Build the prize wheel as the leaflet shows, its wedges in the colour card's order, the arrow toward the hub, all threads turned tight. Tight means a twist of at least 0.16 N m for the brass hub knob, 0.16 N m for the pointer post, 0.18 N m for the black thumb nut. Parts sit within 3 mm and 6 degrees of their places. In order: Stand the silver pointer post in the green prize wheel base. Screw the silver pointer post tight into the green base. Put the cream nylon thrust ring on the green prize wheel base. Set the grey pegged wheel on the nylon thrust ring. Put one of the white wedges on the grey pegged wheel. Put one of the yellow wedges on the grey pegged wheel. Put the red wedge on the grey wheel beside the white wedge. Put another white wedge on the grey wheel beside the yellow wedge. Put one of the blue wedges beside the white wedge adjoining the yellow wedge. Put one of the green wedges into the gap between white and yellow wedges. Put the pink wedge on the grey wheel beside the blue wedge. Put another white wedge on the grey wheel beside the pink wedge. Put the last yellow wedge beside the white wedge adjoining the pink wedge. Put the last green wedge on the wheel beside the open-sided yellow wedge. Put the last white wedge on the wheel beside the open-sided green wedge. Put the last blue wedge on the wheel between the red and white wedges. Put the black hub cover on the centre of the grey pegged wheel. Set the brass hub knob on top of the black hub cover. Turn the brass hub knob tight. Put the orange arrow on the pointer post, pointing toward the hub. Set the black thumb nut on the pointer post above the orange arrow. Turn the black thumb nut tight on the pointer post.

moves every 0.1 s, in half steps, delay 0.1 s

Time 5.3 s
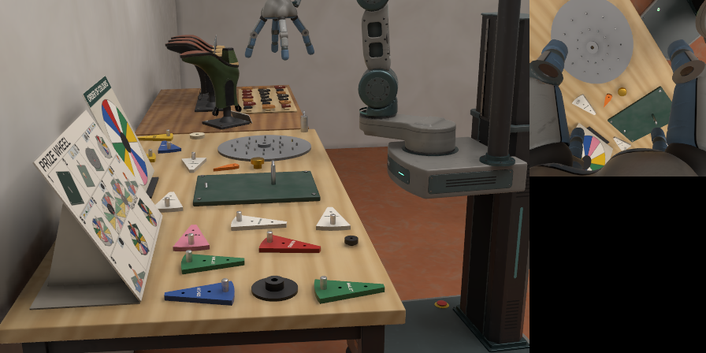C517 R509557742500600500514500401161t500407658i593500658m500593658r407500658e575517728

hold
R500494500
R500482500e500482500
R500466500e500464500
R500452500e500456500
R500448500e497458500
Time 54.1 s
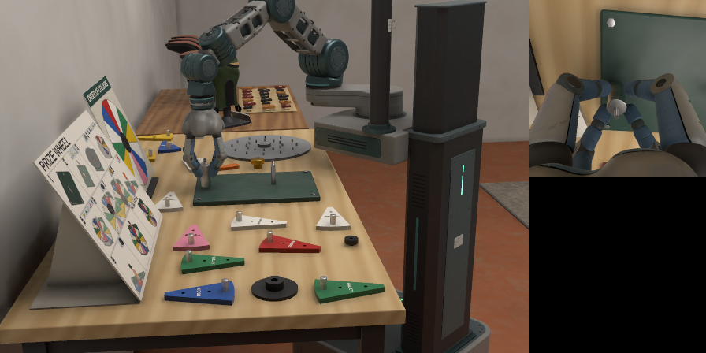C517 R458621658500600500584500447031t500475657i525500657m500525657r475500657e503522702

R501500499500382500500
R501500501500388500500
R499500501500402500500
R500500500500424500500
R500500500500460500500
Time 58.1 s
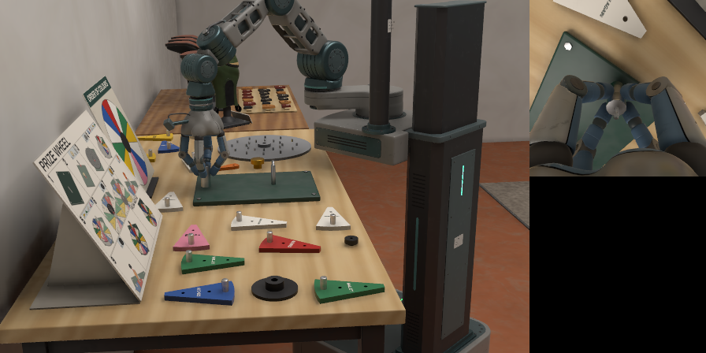C517 R457621658500600500522500598020t500479656i518500657m500518656r479500657e503516697

R503498500500548500500i479502488r522502488
Ri479502488m499480489r522502488
R503498500500502500500i479503488m499480489r522503488
Ri479503488r522503488
Rt500510496i484502492m499485493r517502492
R504498499500496500500t500503499i494501498m500495498r506501498
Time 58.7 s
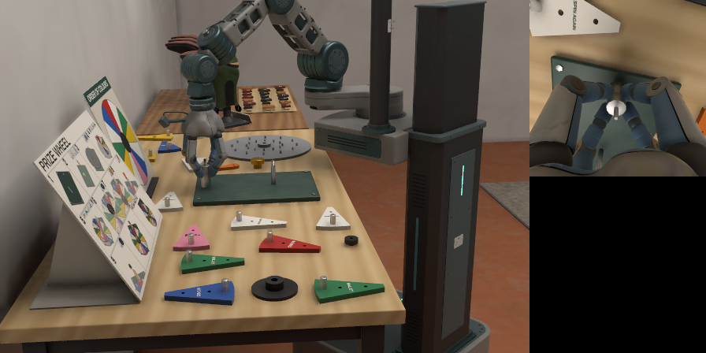C517 R457621658500600500550500587020t500479656i518500657m500518656r479500657e503516696

R504498499500490500500t500499500i501500500m500501500r499500500
R503498500500472500500t500497500i503500500m500503500r497500500
R501500499500448500500i503500499
R501500499500418500500
R501500499500396500500m500501500
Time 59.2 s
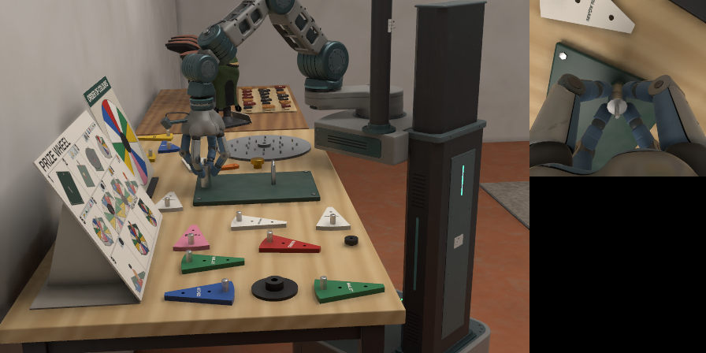C517 R457621658500600500524500597026t500476657i522500657m500521657r476500657e503516697

R500498500500384500500
R501500501500382500500
R501500501500382500500i499500500
R500500500500382500500
R500500500500382500500
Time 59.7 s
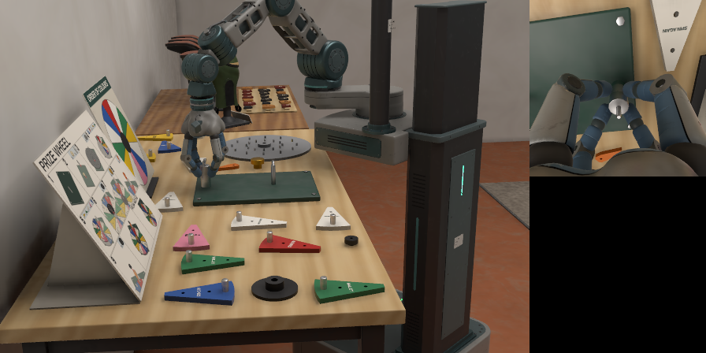C517 R457621658500600500427500568028t500476657i523500657m500522657r476500657e503517698

R500500500500382500500
R500498500500382500500
R500500500500382500500m500500499
R501500501501380501500
R501500501501382501500
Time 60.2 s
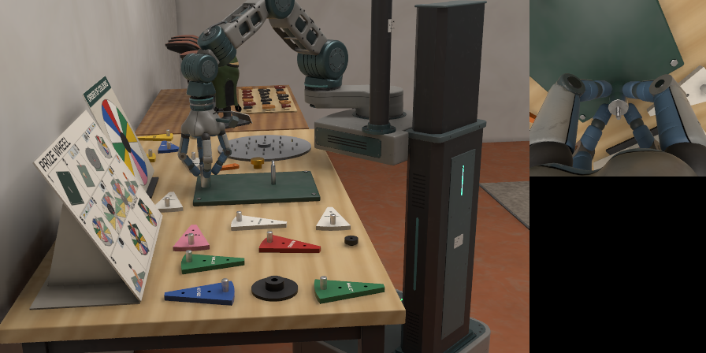C517 R457621658500600500406500467028t500476657i522500657m500523657r476500657e503519700

R500498500500382500500
R500500500501382499500m500499500
R500500500500382500500e500510508
R500500500500382500500
R500498503500382500500
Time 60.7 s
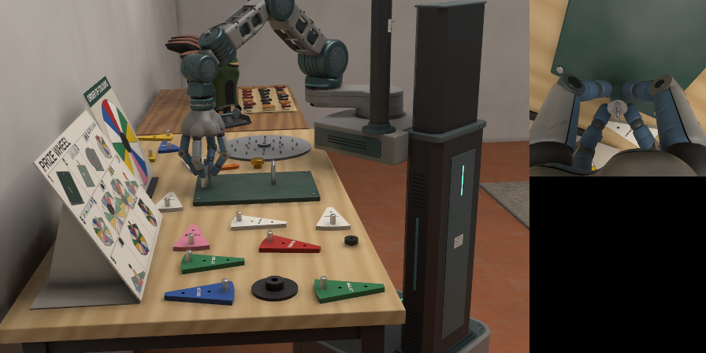C517 R457621658500600500485500401028t500476657i522500657m500523656r476500657e503520701

R501500501500382500500
R501500499500382500500
R500500500501382501500
R500500500501382501500i503500500m500502500r499500500
R500500500500382500500t500499500
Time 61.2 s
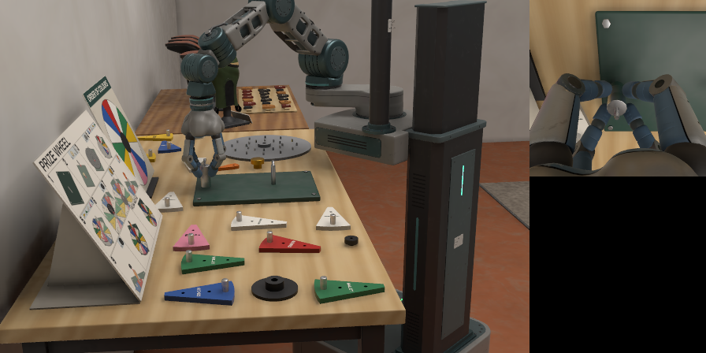C517 R457621658500600500581500441028t500476657i522500657m500522657r476500657e503522702

R500498500500382500500i503500501m500503501
R500500500500384500500t500498501r499500501
R501500501500396500500
R500500500500414500500i501500500r499500500
R500500500500450500500
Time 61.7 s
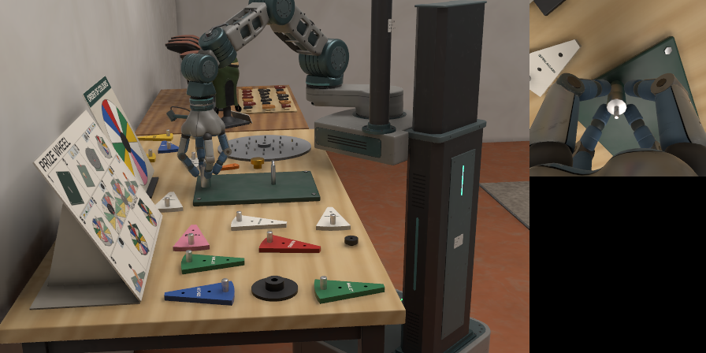C517 R457621658500600500593500537032t500474658i526500658m500525657r474500658e503523703

R500500500500482500500
hold
hold
R500500500500504500500t500506500i495500500m500495500r505500500
R500500500500508500500
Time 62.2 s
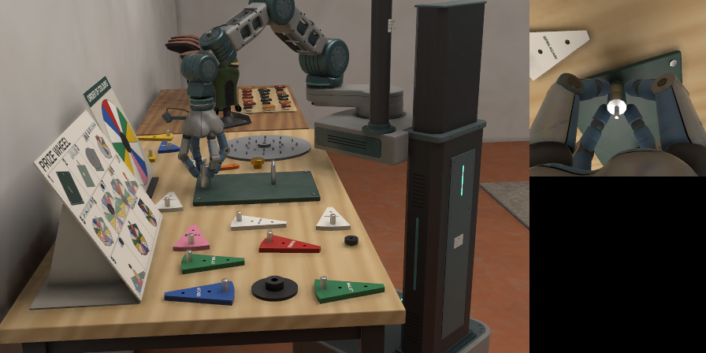C517 R457621658500600500586500551033t500474658i526500657m500525657r474500657e503523703

R500500500500512500500t500506500i495500500m500495500
R501498501500520500500t500501499i495500500m500495500r505500500
R501500501500538500500i495500500m500498500r501500500
R501500501500558500500t500505498i496500498m500496498r504500498
R500500500500584500500t500512496i489500494m500488494r513500494e501504504
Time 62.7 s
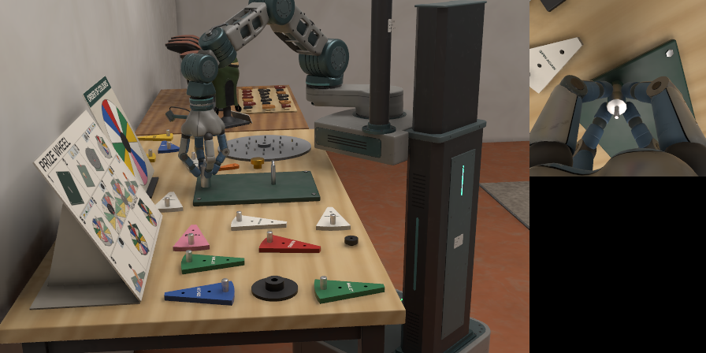C517 R457621658500600500596500529024t500478658i520500658m500520658r478500658e503523702

R500500500500604500500t500517493i481500489m500480489r521500489
R500500500500614500500t500517492i479500488m500478488r523500487
R500500500500618500500
R501498501500618500500
R501498501500616500500
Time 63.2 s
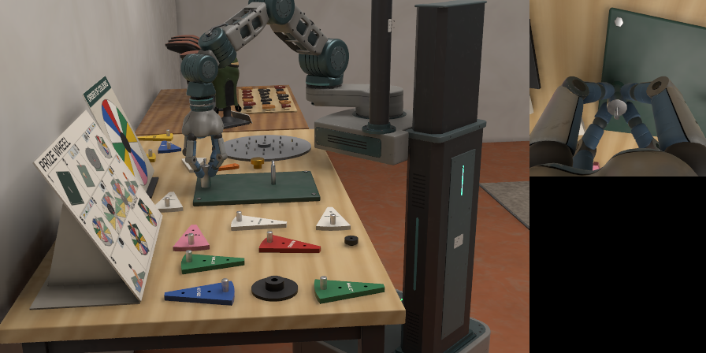C517 R457621658500600500578500437020t500480658i519500657m500519657r480500657e503523702

R501498501500616500500
R501498501500616500500
R500498503500616500500
R500498503500616500500
R500498503500616500500
